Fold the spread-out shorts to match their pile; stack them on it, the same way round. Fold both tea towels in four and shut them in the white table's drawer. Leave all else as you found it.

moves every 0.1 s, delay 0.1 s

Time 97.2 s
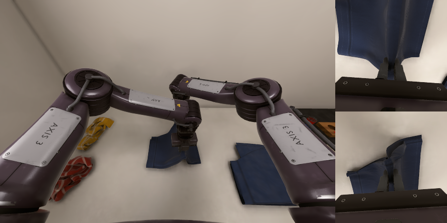C546 R516645366500600500600500506010e558549308 L519645321500600500600500506012e454543306 E500546

R500493498 L500493499
hold
hold
hold
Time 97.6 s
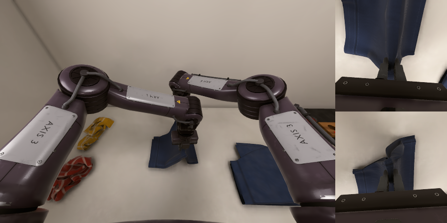C546 R516642366500600500600500506010e558548308 L519642322500600500600500506012e453541306 E500546

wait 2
L499499498
R500496498e494497500 L499496498e502496500
R500490498e494491500 L499490499e502490500
R499483499e494486500 L500483499e502484500
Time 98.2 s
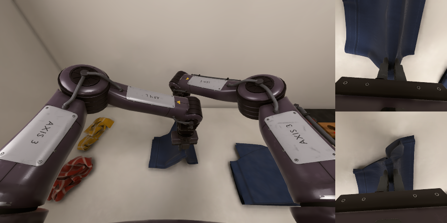C546 R516643365500600500600500506010e558549308 L519643321500600500600500506012e453542306 E500546

R500478498e495482500 L500478498e501481500
R500472498e496478500 L499473498e500477500
R500471498e496477500 L499471499e500475500
R500473498e495478500 L499473499e501477500
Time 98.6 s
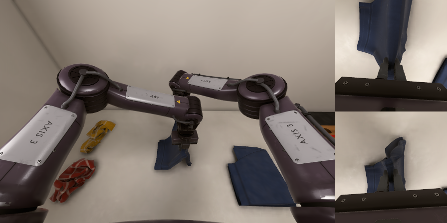C546 R516641365500600500600500506010e558548308 L519641321500600500600500506012e453542306 E500546

R500477498e495480500 L499477499e501479500
R500478499e495482500 L500479499e501481500
R500480499e495484500 L500481499e502482500
R500480498e495484500 L499481498e501482500
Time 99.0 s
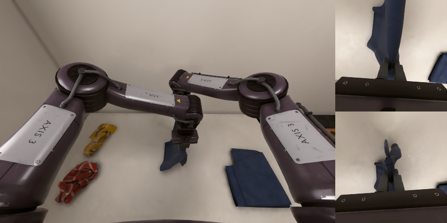C546 R516640366500600500600500506010e558547308 L519640321500600500600500506012e453541306 E500546

R500480498e495484500 L499480498e501482500
R500480498e495484500 L499480499e501483500
R499482498e495485500 L499482499e501484500
R499483498e494487500 L500484498e501486500
